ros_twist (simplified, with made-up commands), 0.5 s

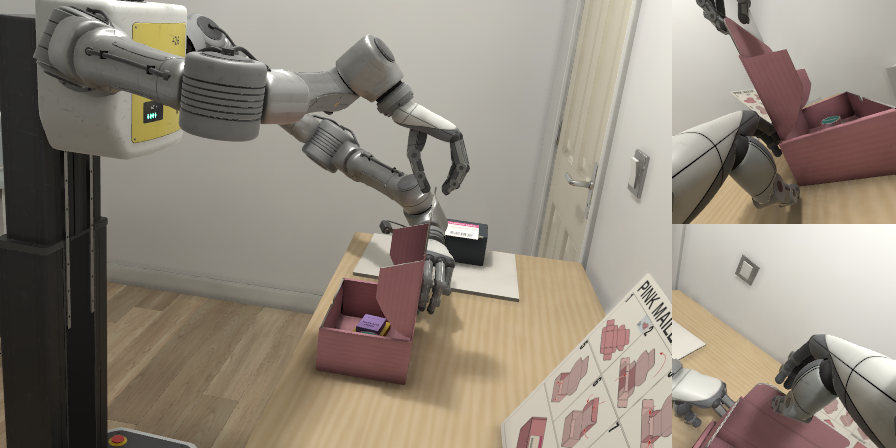R 682 -91 288, 14 0 -99, 99 6 14, 18, tips 16 33 134, 24 67 135, 7 68 135, -12 68 131. L 680 -40 41, -1 -55 -84, -39 78 -50, 50, tips 13 -18 134, 26 -84 135, 7 -84 135, -11 -44 71. Base. Camera 753 -1254 559, -19 94 -30, 97 23 9

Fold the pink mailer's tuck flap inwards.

right_twist: {linear: {x: 0.000, y: 0.000, z: 0.000}, angular: {x: 0.00, y: 0.00, z: 0.00}}
right_gripper: {position: 0.004}
right_thumb: {thumb_x: 0.003, thumb_y: 0.016, thumb_z: 0.001}
right_index: {index_x: 0.000, index_y: -0.012, index_z: 0.000}
right_middle: {middle_x: 0.000, middle_y: -0.017, middle_z: 0.000}
right_ring: {ring_x: 0.000, ring_y: -0.018, ring_z: 0.000}
left_twist: {linear: {x: 0.000, y: 0.000, z: 0.000}, angular: {x: 0.00, y: 0.00, z: 0.00}}
left_gripper: {position: 0.050}
left_thumb: {thumb_x: 0.000, thumb_y: 0.000, thumb_z: 0.000}
left_index: {index_x: 0.000, index_y: 0.000, index_z: 0.000}
left_middle: {middle_x: 0.000, middle_y: 0.000, middle_z: 0.000}
left_ring: {ring_x: 0.000, ring_y: 0.000, ring_z: 0.000}
cmd_vel: {linear: {x: 0.000, y: 0.000}, angular: {z: 0.000}}
